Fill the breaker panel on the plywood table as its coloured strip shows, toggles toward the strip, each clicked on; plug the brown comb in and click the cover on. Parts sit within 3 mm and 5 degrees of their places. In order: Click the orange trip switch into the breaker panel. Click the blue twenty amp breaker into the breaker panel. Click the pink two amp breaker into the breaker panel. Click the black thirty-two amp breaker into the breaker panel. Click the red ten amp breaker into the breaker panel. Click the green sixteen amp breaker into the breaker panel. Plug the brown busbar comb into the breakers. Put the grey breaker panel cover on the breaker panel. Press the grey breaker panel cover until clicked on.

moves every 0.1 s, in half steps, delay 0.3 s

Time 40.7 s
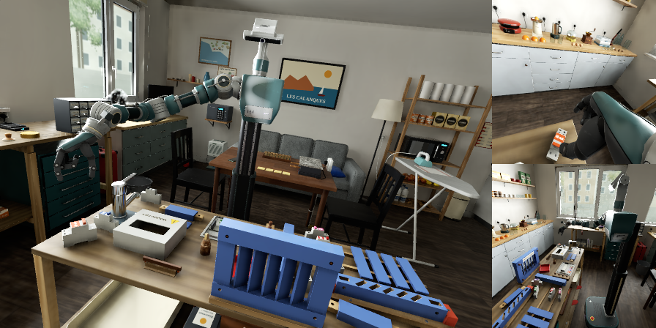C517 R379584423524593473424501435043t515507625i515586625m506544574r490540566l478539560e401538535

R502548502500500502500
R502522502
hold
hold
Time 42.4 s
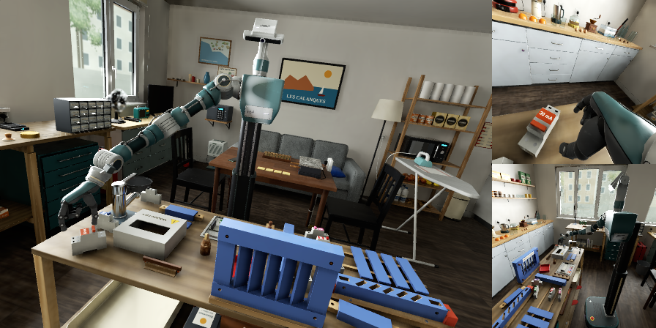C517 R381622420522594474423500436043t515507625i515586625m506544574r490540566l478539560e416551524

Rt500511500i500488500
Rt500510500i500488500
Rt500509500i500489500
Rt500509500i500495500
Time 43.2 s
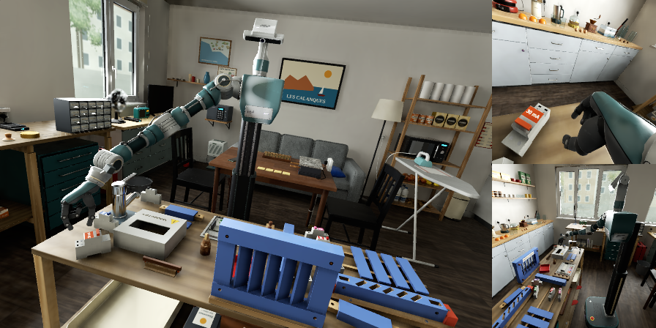C517 R381622420522594474423500436019t515522625i515570626m506544574r490540566l478539560e416551524

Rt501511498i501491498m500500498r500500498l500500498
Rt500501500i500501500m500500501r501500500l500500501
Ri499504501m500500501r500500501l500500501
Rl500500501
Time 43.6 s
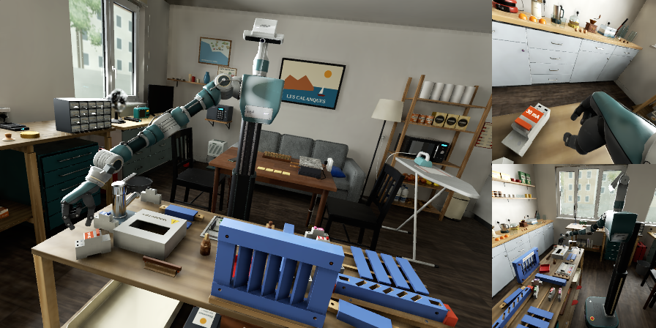C517 R381622420522594474423500436014t515525624i515566625m506544574r490540566l479539560e416551524

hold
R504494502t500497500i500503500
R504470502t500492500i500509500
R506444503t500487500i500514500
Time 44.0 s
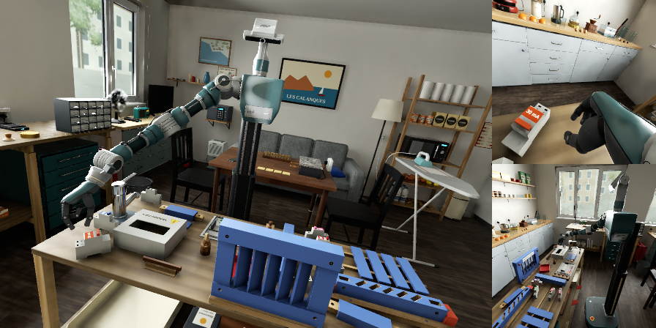C517 R381622420522594474423500436013t515527624i515567625m506544574r490540566l479539560e416551524

R519424494500502500500t500483500i500516500e474478515
R540422483500504500500i500511500
R566446468500508500500t500493500
R582480458502510498500
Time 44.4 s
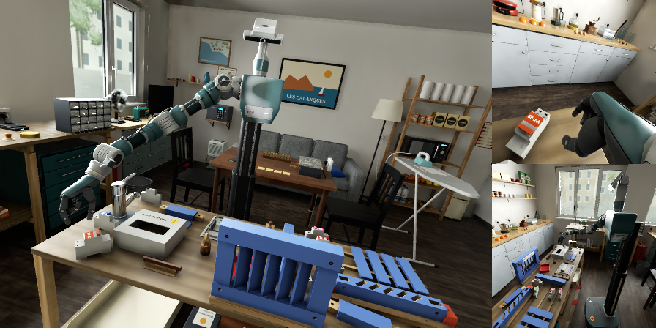C517 R382614420522594474423500436029t515517624i515578625m506544574r490540566l479539560e414550526

R567506466502508498500
R537514480500506500500
R513512496
R506504503
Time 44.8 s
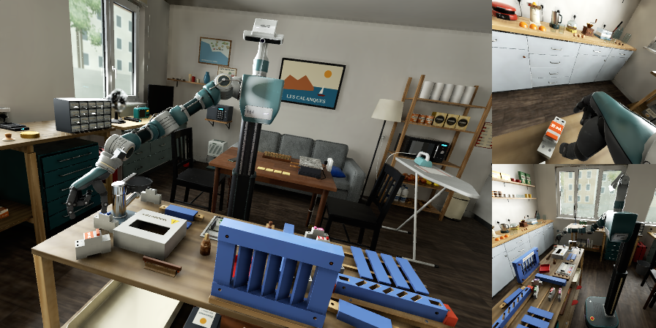C517 R395606412521594473420501441043t515507624i515586625m506544574r490540566l479539560e414549524

hold
hold
hold
R506522497
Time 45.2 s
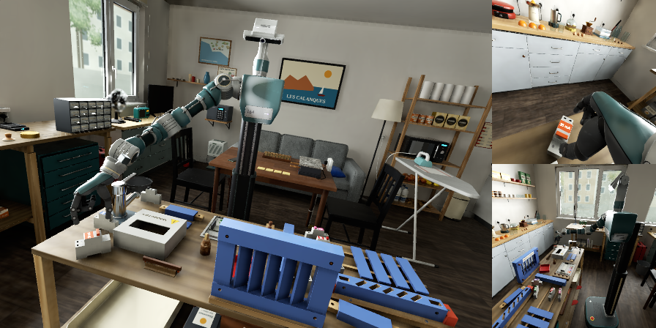C517 R398608411520594473418501442043t515507624i515586625m506544574r490540566l479539560e418551521

R509546491502500502500
R511554491
R506546497
R504536502
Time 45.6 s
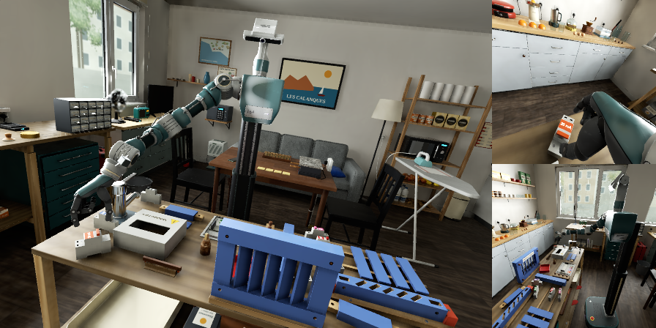C517 R398612410520594473418501442043t515507624i515586625m506544574r490540566l479539560e418552520

R501524504
hold
hold
hold
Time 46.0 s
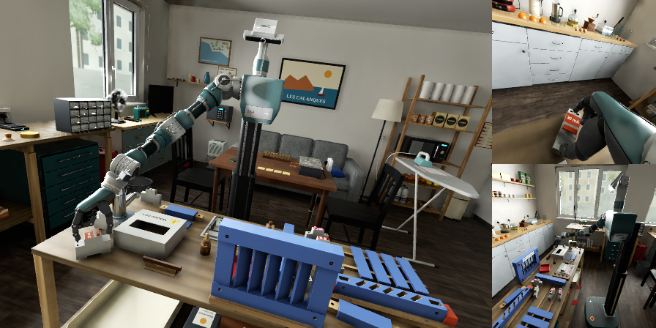C517 R399621409520594474418501442043t515507624i515586625m506544574r490540566l479539560e424554516

R504498502t500507500i500495500
Rt500512500i500489500
Rt500512500i500488500
Rt500510500i500488500
Rt500509500i499500500
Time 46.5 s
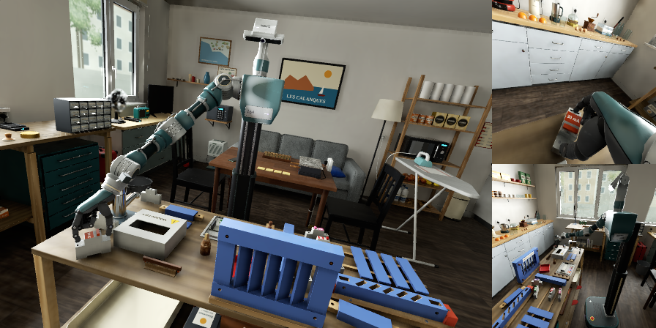C517 R399622409519594473418501442041t515508624i515585625m506544574r490540566l479539560e425554516

Rt500501499i500496499
Rt501506498i501489498m500500497r500500498l500500498
Rt501511497i502481496r500500497l501500497
Rt501515497m500500497r500500497
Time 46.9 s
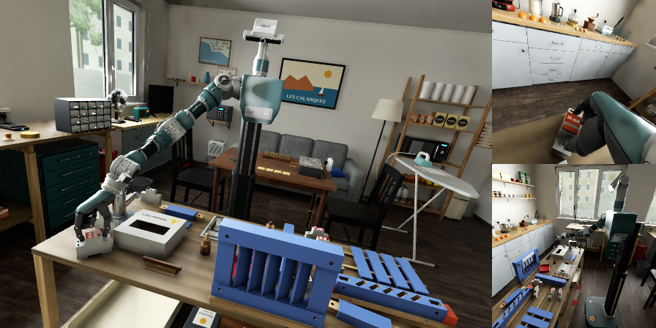C517 R399622409519594473418501442026t515519625i515576626m506544574r490540566l479539560e425554516

Rt502518497i502483496m500500497r500500497l501501497
Rm500500497r500500497
Rm500500497r500500497l500500498
Rm500500497r500500497l500500498
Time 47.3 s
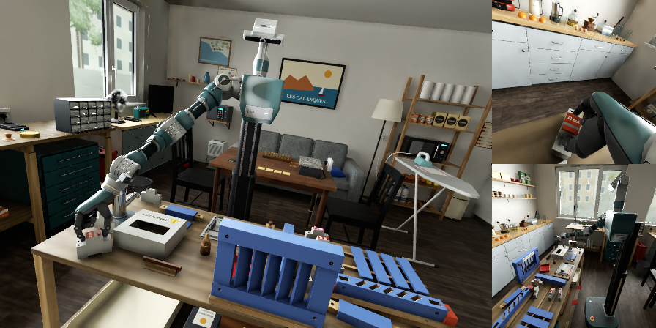C517 R399622409519594474418501442025t515518624i515573625m506544571r490540563l479539557e425554516

R502480502
R502454502m500500497r500501497l500501498
R503424504
R509400507498498502500m500500497l500501498e461476519
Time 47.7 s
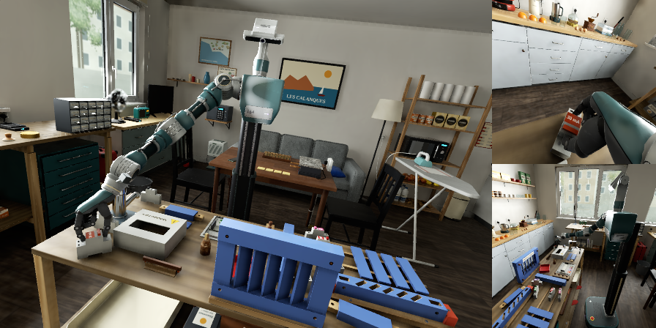C517 R399622409519594474418501442025t515519624i515573625m506544567r490540560l479540554e425554516

R525392513496496503500m500501498r499501499
R548400522495494507500
R572422533493492511500
R590440539488490515500t501518496r500502499l500501499
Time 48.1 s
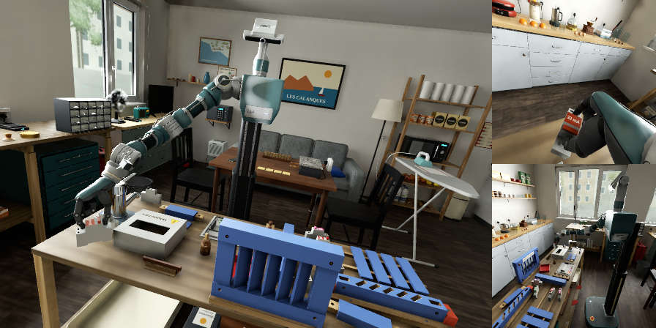C517 R400608409519594473419500442025t515519624i515573625m506544564r490541557l478541552e419552520

R601460545486488514500
R607474546486488514500e497518538
R609486546486486512500
R607494546489484511500
